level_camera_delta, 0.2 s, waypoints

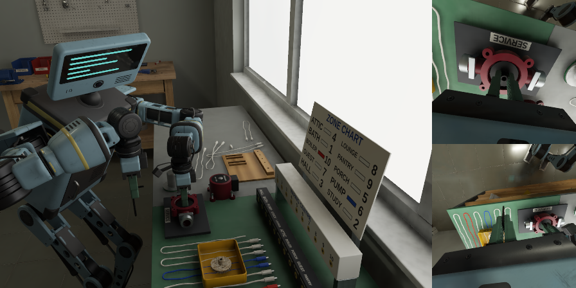R -246 512 852, 0 100 0, -25 0 97, 4. L -134 674 1053, 1 100 -1, -15 1 99, 14. Base. Camera 737, -1 40 92, 100 4 0

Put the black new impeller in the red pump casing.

R500500500500500500496 L500501500500500500518 B500500500
